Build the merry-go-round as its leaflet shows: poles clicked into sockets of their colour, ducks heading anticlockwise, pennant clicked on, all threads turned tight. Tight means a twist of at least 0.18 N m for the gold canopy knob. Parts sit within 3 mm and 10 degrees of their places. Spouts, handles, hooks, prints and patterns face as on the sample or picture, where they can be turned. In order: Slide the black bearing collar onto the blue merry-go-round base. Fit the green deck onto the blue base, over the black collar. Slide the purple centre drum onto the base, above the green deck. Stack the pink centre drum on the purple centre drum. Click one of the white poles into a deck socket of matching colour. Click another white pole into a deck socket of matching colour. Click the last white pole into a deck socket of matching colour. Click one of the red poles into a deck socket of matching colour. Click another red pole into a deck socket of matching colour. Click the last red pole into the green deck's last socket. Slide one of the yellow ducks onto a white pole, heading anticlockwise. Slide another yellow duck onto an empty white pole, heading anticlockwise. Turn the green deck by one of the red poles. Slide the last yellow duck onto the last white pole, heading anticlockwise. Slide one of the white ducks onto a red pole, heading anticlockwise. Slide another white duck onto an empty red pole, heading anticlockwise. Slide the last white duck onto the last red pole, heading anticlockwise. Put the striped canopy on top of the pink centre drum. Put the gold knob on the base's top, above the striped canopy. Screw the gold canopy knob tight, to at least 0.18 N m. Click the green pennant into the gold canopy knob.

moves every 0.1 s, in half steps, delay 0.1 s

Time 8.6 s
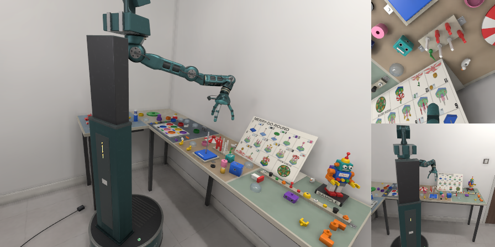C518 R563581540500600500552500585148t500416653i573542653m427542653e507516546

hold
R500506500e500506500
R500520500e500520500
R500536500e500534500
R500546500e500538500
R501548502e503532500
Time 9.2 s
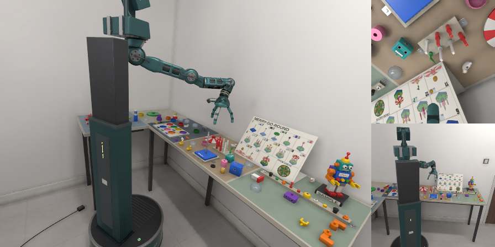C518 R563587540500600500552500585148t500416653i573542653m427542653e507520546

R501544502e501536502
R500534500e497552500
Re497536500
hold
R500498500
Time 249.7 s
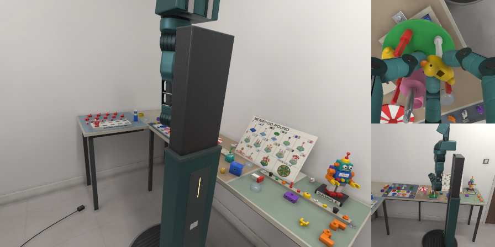C518 R538614512501600501410500544021t500483651i518510652m484509651e485568466

R498506499i485494493m515496493
Rt500505498i485494493m515496493
R500500500i485494493m515496493
Ri485494493m515496493
R500502500i485494493m515496493
R500520500i485494493m515496493
R500540500i485494493m515496493
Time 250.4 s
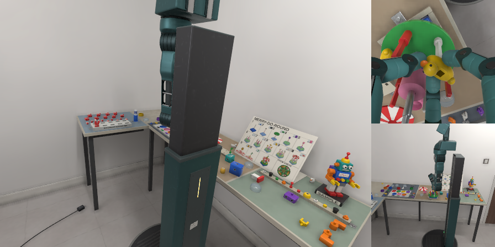C518 R538615512501600501410500544021t500482651i518510652m484509651e485568465

R500554500t500504498i485494493m515496493
R500558500i485494492m515496493
R498548499i485494492m515496493
R498532499i485494493m515496493
R500516500i485495493m515496493
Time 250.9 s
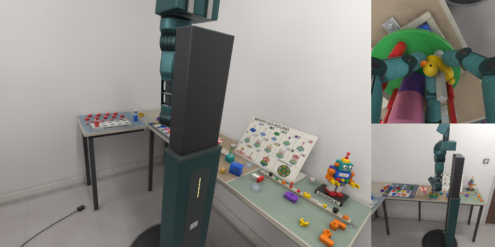C518 R538628512501600501410500544021t500482651i518510651m484509651e485568465

Ri485495493m515496493
Ri485495493m515496493
Ri485495493m515497493
Rt500503499i489496495m511497495
R500502500t500501500i496499499m504499499
Rt500499500i501500500m499500500
Rt500499500
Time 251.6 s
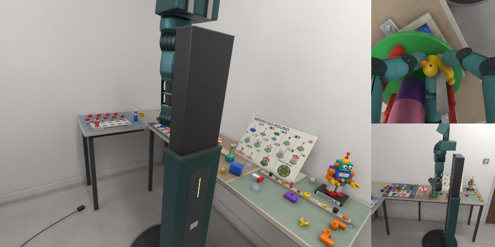C518 R538630512501600501410500544022t500482651i518511651m484509652e485568465

Rt500498500i501501500m499501500
Rt500497500i502501500m498501500
Rt500493500i505503500m494504500
Rt500490501i509505500m490506500
Rt500491501i507504500
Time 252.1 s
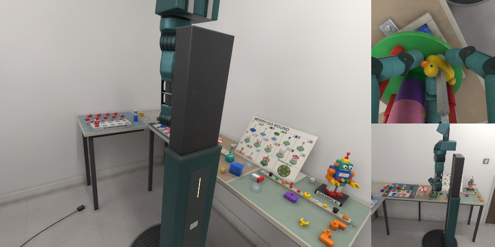C518 R538630512501600501410500544036t500474651i524514652m478513652e485568465

Rt500494501i504502501
hold
R500496500t500498500
R500476500
R500450500t500499500
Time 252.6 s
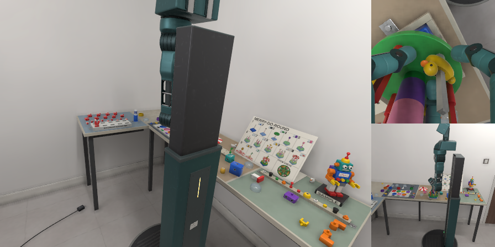C518 R538629512501600501410500544048t500468652i528516653m472516652e485568465

R500426500
R497412501
R480422502499490502500
R460440504499480502500
R436456505500468500500
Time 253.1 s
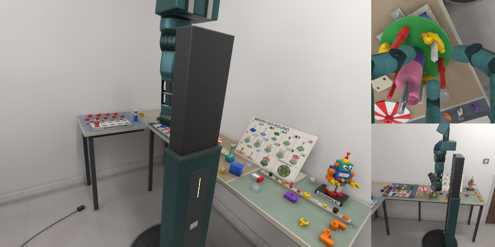C518 R535609513501600501408500540048t500468652i528516653m472516652e485568465

R416464507500458500500
R406470508499452502500
R406472508499452502500
R406474508501452503500
R406476508501450503500
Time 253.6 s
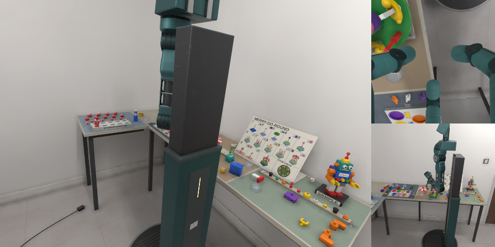C518 R512600515501600501400501501048t500468652i528516653m472516652e482567455

R406478508501450503500
R406480508501450503500
R406482504501450503500
R407482499499448502500
R410484494499446502500
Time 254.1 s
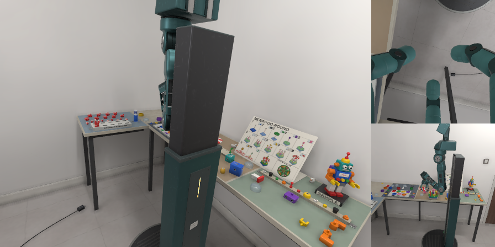C518 R487594516500600501411500455048t500468652i528516653m472516652e488567451

R410488490501446503500
R412490484501444503500
R415490478501444503500
R416490472499446502500
R417490468499446502500
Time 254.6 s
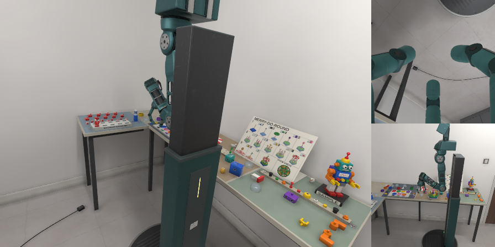C518 R461590511500600501449501414048t500468652i528516653m472516652e493567456

R417490463499444502500
R418488462499444502500
R420486458499446502500
R421484457499446502500
R420482454499446502500
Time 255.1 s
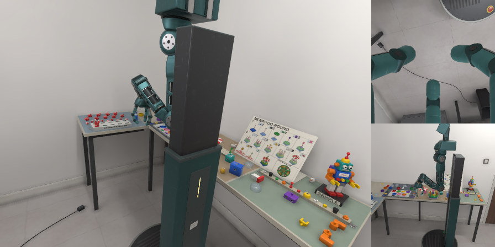C518 R442587501499600500493500400048t500468652i528516653m472516652e491568462

R421478452499448502500
R424476451499448502500
R424474451499448502500
R425474450499450502500
R424472449499450502500
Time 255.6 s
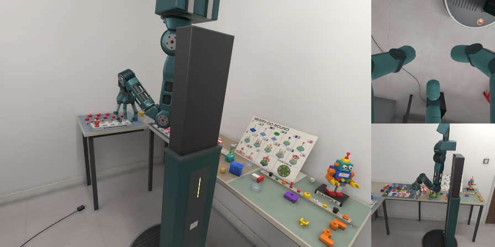C518 R421581488499600500542501409048t500468652i528516653m472516652e478568465

R425468447499452502500
R426466448499452502500
R431466448499456502500
R438466453497460501500
R452472464498470499500
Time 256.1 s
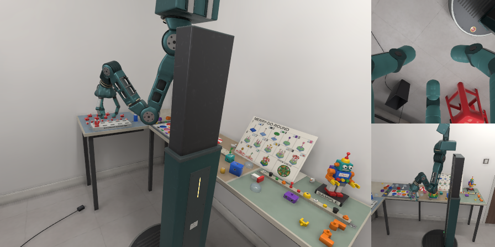C518 R401572473499600500577501436048t500468652i528516653m472516652e460564464

R468480476500480500500
R485488486499490502500
hold
hold
hold
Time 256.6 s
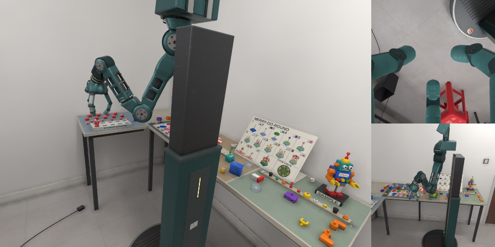C518 R395568468499600499584500446048t500468652i528516653m472516652e452561462

R499500502
hold
B500500499
B500500496
B499500491
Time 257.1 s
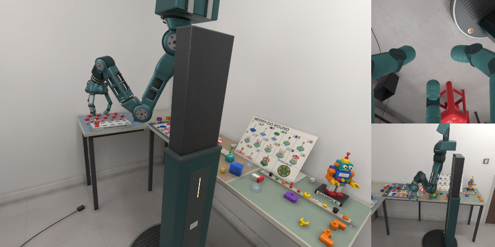C518 R395568469499600499584500446048t500468652i528516653m472516652e452561463

B499500485
B499500480
B498500476
B498500472
B498500468
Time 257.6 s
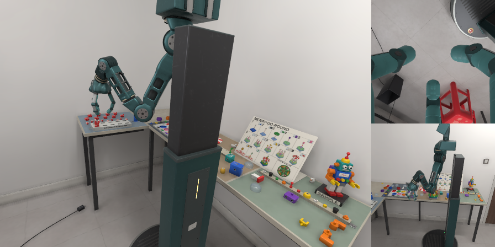C518 R397568476499600499579500439048t500468652i528516653m472516652e454561465

B497500463
B496500459
B496500455
R502500501 B497500451
B496500447
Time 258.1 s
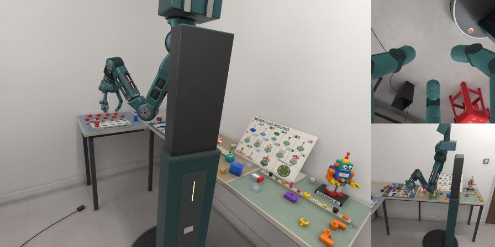C518 R404568490499600499569500427048t500468652i528516653m472516652e458561471

B496500443
B495500440
B495500436
B495500433
B495500430
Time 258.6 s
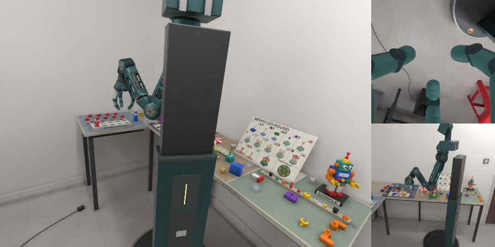C518 R417568509498600499550500413048t500468652i528516653m472516652e465561477

B495500427
B494500425
B494501423
B494501420
B494501418
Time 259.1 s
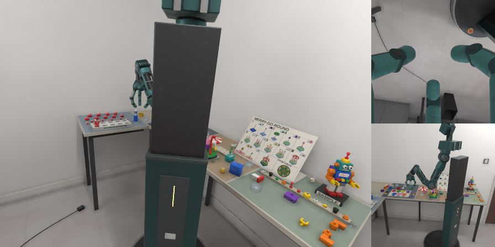C518 R437568525498600500526500403048t500468652i528516653m472516652e474561481

B494501417
B493501416
B493501415
R500500500 B494501414
B494501413
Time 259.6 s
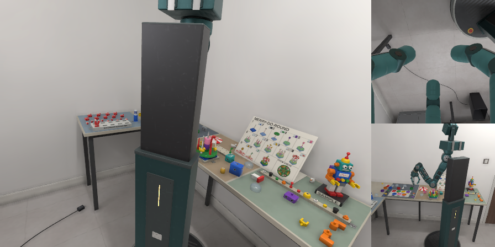C518 R465568537498600500495500400048t500468652i528516653m472516652e487561483

B493501413
B493501414
B494501414
B494501415
B494501415
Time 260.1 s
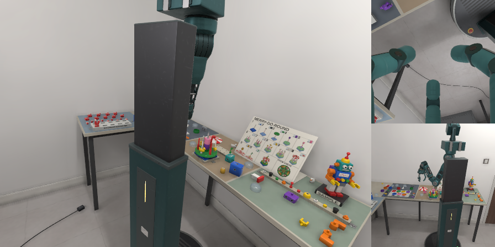C518 R497568539498600501462500407048t500468652i528516653m472516652e500561482

B494501417
B494501418
B494501419
B494501421
B494501423
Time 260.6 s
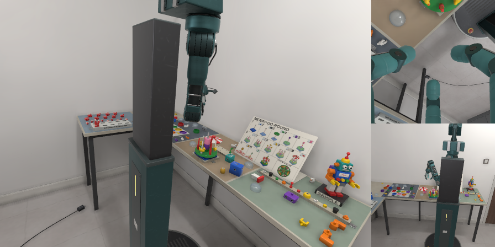C518 R527568531499600501435500424048t500468652i528516653m472516652e512561476

B495501426
B495501428
B495501431
B495501434
B496501437
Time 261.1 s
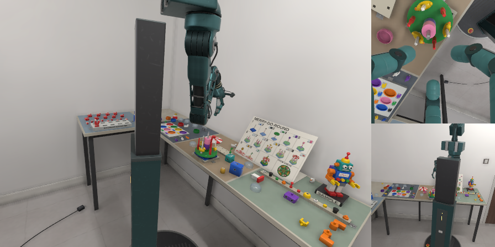C518 R552568515499600502416500446048t500468652i528516653m472516652e522561466

B496501440
B496501444
B496501448
B497501451
B497501455
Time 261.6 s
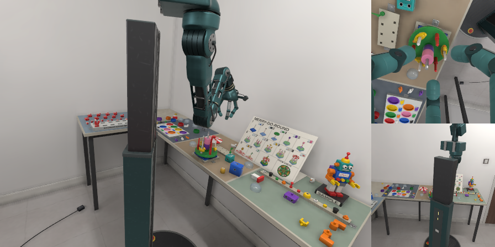C518 R564568502500600502407500464048t500468652i528516653m472516652e525561460

B497501459
B498501464
R498500500 B498501469
B498501473
B499501477
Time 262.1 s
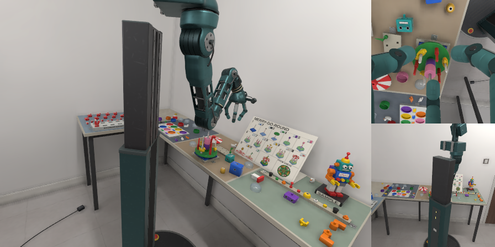C518 R572568490500600502403500477048t500468652i528516653m472516652e528561454

B499501482
R500500502 B499501486
B500501491
hold
B504501494
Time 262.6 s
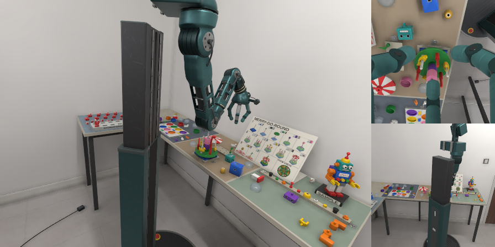C518 R574568486500600502402500482048t500468652i528516653m472516652e528561452

B513501486
R502500499 B525500473
B536499457
R513504494 B545498446
B552497439
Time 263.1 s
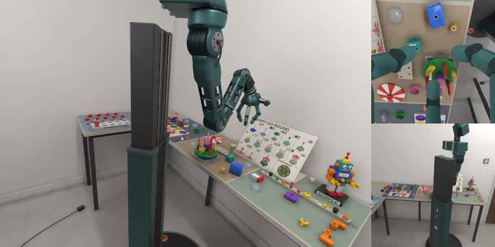C518 R589568478501600501401501489048t500468652i528516653m472516652e539561448

B559496432
B564495428
B566494427
B566494429
B565494433
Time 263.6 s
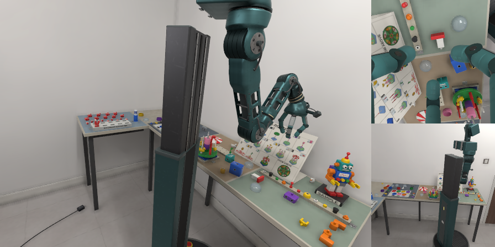C518 R630568443500600502401500513048t500468652i528516653m472516652e572562427

R499498498 B563494437
B557494443
B550495453
B541496464
B531497475
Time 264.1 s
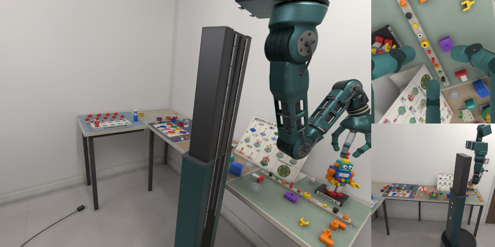C518 R661568400501600502407500536048t500468652i528516653m472516652e604561395

R495498506 B520497485
R495498509 B509498495
hold
hold
hold
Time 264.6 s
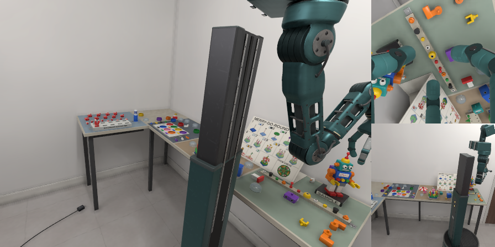C518 R665568395501600501407500538048t500468652i528516653m472516652e607561391

hold
hold
hold
hold
hold
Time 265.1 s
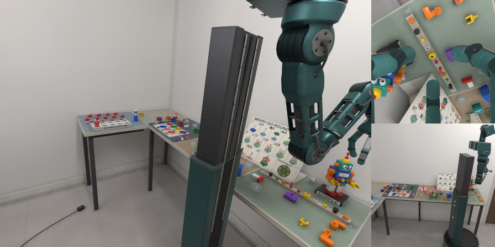C518 R665568394501600502408500538048t500468652i528516653m472516652e607561390

B500500500
R500504500
R501512499e500512500
R501522499e501524501
R500532500e503534500
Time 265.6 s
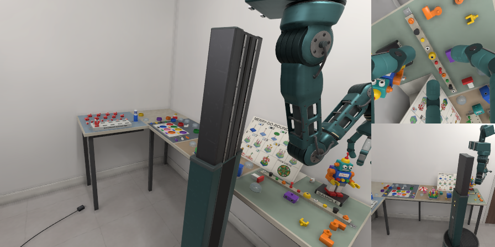C518 R665570395501600501408500538048t500468652i528516653m472516652e607562390

R500540500e500540500
R499548501e496544499
R500552500e491546498
R500546500e496544499
R499540499e500542500
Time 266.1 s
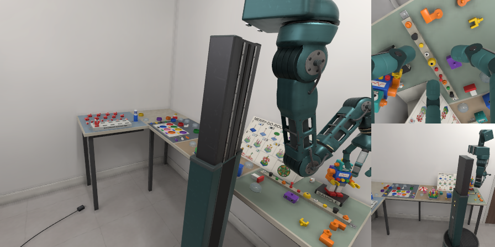C518 R665584395501600501408500538048t500468652i528516653m472516652e606576390

R500540500e500542500
R500542500e500542500
R500542500e500542500
R500540500e501540501
R500540500e500540500
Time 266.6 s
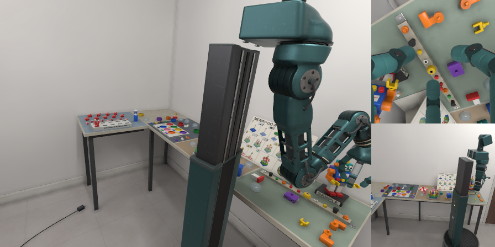C518 R665595395501600501408500538048t500468652i528516653m472516652e606587390

R500540500e500540500
R500540500e500540500
R500538500e501540501
R500540500e500540500
R500540500e500540500
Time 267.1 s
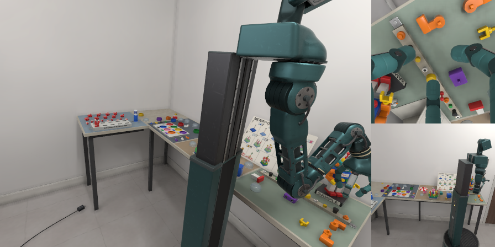C518 R665606395501600501408500538048t500468652i528516653m472516652e606598390

R500540500e500540500
R500538500e501540501
R500538500e501540501
R500540500e500540500
R500540500e500540500
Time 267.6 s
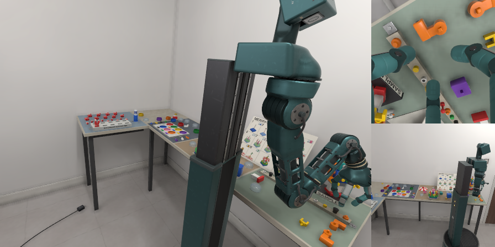C518 R665616395501600501408500538048t500468652i528516653m472516652e606607390

R500540500e500540500
R500534500e504538501
R500526500e511536502
R500516500e509522502
hold
